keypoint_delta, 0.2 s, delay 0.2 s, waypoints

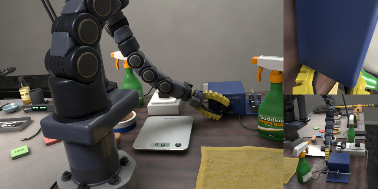R 184 339 728, 86 49 -13, 48 -87 -10, 29. Camera 374, -5 34 94, 99 13 0

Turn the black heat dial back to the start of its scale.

R520476496457537510471559506
